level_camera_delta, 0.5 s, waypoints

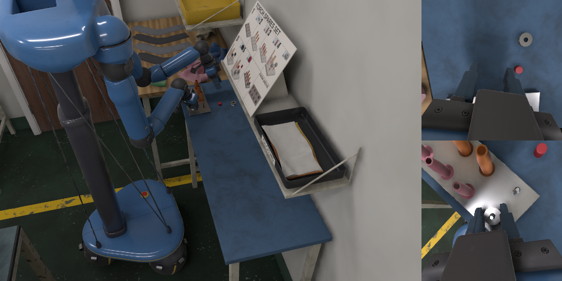R -134 1158 1524, 21 86 46, 91 0 -41, 29. L -4 1111 1645, 33 94 1, 1 0 -100, 46. Base. Camera 1196, -3 68 74, 100 4 0

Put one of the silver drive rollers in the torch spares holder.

R499504500500500500515 L501501500500498500500 B500500500
